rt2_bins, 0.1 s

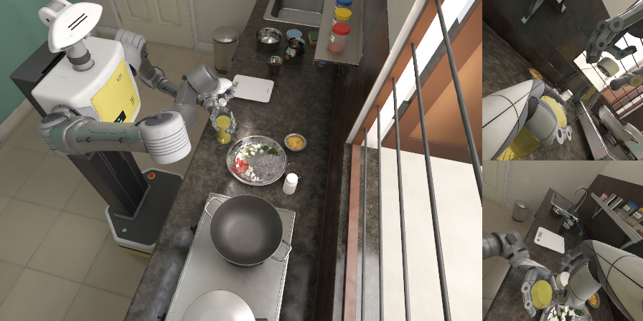R 450 181 243, 0 0 -100, 34 94 0, 39, tips 14 22 134, 26 77 136, 7 78 136, -11 44 70. L 460 146 120, 26 -96 -11, -97 -26 1, 38, tips 15 -28 131, 24 -97 138, 7 -68 135, -12 -83 131. Camera 731 -633 1094, -13 54 -83, 97 24 1

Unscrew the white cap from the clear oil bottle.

0 128 128 128 128 128 128 162 128 128 128 128 128 128 128 128 128 128 128 128 128 128 128 128 128 128 199 127 128 128 128 128 128 128 128 128 128 130 128
